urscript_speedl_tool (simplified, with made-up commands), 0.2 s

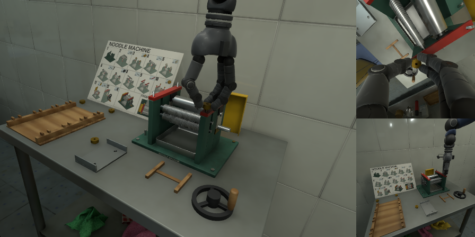R 89 189 535, -1 100 0, 94 1 35, 13, tips 0 -20 176, 15 12 178, -15 19 178. Camera 1193, 4 42 91, 100 -8 0

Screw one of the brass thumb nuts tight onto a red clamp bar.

speedl(in_tool([0.005, -0.002, 0.020, 0.00, 0.00, 0.00]), a=5)
rq_move(255)
set_thumb([0.000, 0.000, 0.000])
set_index([0.000, 0.000, 0.000])
set_middle([0.000, 0.000, 0.000])
